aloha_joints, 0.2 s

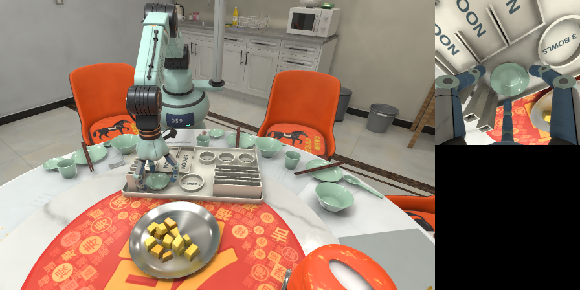R joints 7 44 68 1 58 -26, 601 -72 78, 1 0 -100, 94 33 1, 84, tips 0 -51 146, 43 25 147, -43 25 146. Torso joints 205. Base. Camera 1200 28 569, -83 12 -54, 13 99 2
[0.115, 0.773, 1.178, 0.024, 1.005, -0.461, 0.59, 0.000, -0.051, 0.146, 0.043, 0.025, 0.147, -0.043, 0.025, 0.146, 0.205, 0.000, 0.000, 0.000]

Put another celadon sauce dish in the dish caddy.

[0.113, 0.736, 1.187, 0.023, 1.033, -0.449, 0.60, 0.000, -0.050, 0.146, 0.043, 0.025, 0.147, -0.043, 0.025, 0.146, 0.205, 0.000, 0.000, 0.000]
